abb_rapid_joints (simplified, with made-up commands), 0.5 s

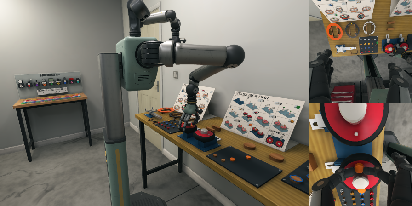R joints 89 31 -116 126 -68 -17 -7, 356 -127 90, 0 1 -100, -99 -16 0, 15, tips 0 -20 129, 23 77 145, 0 13 131, -23 78 145. L joints -19 146 51 110 -82 54 -120, 431 225 528, 0 0 -100, 0 -100 0, 126, tips 0 76 145, 23 -74 147, 0 -74 147, -23 -74 147. Torso joints 870. Base. Camera -208 -980 495, 34 91 -24, 93 -36 -3
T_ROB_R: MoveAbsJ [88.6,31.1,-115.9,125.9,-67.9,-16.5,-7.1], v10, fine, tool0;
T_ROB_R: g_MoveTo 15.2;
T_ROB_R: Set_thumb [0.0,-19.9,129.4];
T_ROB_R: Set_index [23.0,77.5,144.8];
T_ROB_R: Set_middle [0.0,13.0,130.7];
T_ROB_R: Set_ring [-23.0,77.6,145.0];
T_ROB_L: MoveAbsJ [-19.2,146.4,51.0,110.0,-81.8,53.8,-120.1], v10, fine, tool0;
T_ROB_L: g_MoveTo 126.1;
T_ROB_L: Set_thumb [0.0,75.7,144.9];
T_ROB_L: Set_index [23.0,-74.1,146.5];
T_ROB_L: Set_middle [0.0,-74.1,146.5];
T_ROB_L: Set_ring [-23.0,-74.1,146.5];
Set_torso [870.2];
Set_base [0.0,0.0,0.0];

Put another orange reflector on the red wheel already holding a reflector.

T_ROB_R: MoveAbsJ [88.3,31.1,-116.1,125.7,-67.6,-16.8,-7.5], v10, fine, tool0;
T_ROB_R: g_MoveTo 0.3;
T_ROB_R: Set_thumb [0.0,-15.4,127.5];
T_ROB_R: Set_index [23.0,77.6,144.7];
T_ROB_R: Set_middle [0.0,6.0,127.5];
T_ROB_R: Set_ring [-23.0,77.2,145.1];
Set_base [0.1,0.1,0.0];
